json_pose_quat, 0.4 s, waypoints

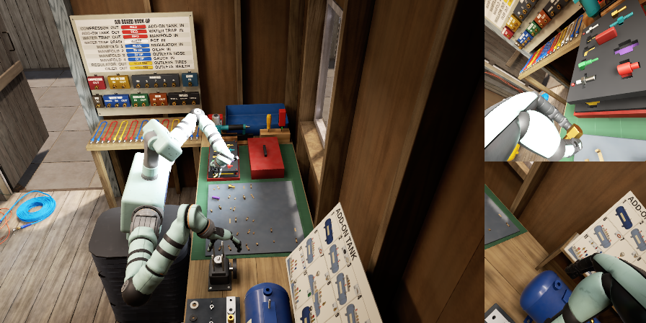R 387 -399 360, 0 0 -100, 100 0 0, 81, tips 13 -10 103, 18 89 104, 3 90 105. L 344 342 89, 0 0 -100, 68 -73 0, 7, tips 13 -24 104, 13 -50 106, 6 -37 56. Base. Camera 424 -1234 1359, 3 80 -60, 100 -6 -2
{"right": {"position": [0.387, -0.399, 0.360], "rotation": [0.001, -0.707, -0.707, -0.001], "gripper": 0.081, "thumb": [0.013, -0.010, 0.103], "index": [0.018, 0.089, 0.104], "middle": [0.003, 0.090, 0.105]}, "left": {"position": [0.344, 0.342, 0.089], "rotation": [0.002, 0.931, 0.366, 0.001], "gripper": 0.007, "thumb": [0.013, -0.024, 0.104], "index": [0.013, -0.050, 0.106], "middle": [0.006, -0.037, 0.056]}, "base": [0.000, 0.000, 0.000]}

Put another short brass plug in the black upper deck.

{"left": {"position": [0.343, 0.410, 0.114], "rotation": [0.001, 0.769, 0.639, 0.001], "gripper": 0.000, "thumb": [0.014, -0.038, 0.101], "index": [0.015, -0.038, 0.101], "middle": [0.006, -0.037, 0.054]}}
